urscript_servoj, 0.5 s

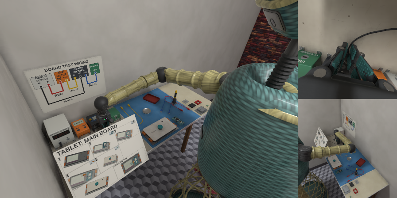R joints 69 40 96 96 68 84 -88, 775 -169 45, 7 -6 -100, 59 81 0, 11. Torso joints 758. Base. Camera 327 486 853, 18 -79 -59, -97 -25 4
servoj([1.1967, 0.7034, 1.6793, 1.6760, 1.1860, 1.4748, -1.5298])
rq_move(230)
set_torso([0.758])
set_base([0.000, 0.000, 0.0000])

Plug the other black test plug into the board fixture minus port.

servoj([1.2012, 0.6992, 1.6781, 1.6548, 1.1908, 1.4700, -1.5457])
rq_move(254)
set_base([0.000, 0.000, 0.0003])
